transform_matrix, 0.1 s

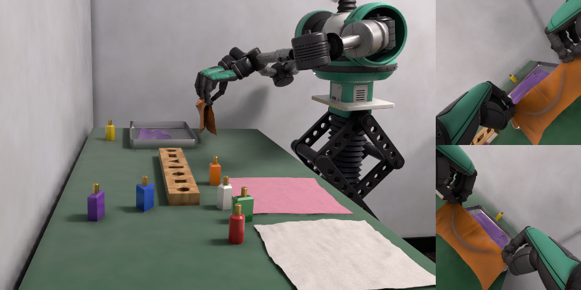R 495 -217 153, 27 4 -96, 94 20 28, 0, tips 19 45 121, 22 51 126, 7 47 125, -12 47 121, -28 49 109. L 502 -26 158, 30 -4 -95, -93 21 -30, 0, tips 21 -44 121, 22 -55 125, 5 -38 120, -13 -47 122, -28 -49 109. Base. Camera 767 1431 370, -20 -95 -24, -98 19 5
right matrix: -0.206 0.940 0.274 0.495 0.978 0.203 0.038 -0.217 -0.020 0.275 -0.961 0.153; gripper: 0.000; thumb: 0.019 0.045 0.121; index: 0.022 0.051 0.126; middle: 0.007 0.047 0.125; ring: -0.012 0.047 0.121; little: -0.028 0.049 0.109
left matrix: -0.216 -0.930 0.296 0.502 -0.976 0.214 -0.038 -0.026 -0.028 -0.297 -0.954 0.158; gripper: 0.000; thumb: 0.021 -0.044 0.121; index: 0.022 -0.055 0.125; middle: 0.005 -0.038 0.120; ring: -0.013 -0.047 0.122; little: -0.028 -0.049 0.109
base: 0.000 0.000 0.000

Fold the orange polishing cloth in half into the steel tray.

right matrix: -0.205 0.938 0.278 0.510 0.978 0.203 0.038 -0.216 -0.021 0.280 -0.960 0.144; thumb: 0.020 0.070 0.106; index: 0.018 0.026 0.113; middle: 0.005 0.038 0.119
left matrix: -0.216 -0.928 0.303 0.516 -0.976 0.213 -0.042 -0.026 -0.026 -0.305 -0.952 0.148; thumb: 0.020 -0.069 0.107; index: 0.019 -0.034 0.115; middle: 0.005 -0.037 0.120
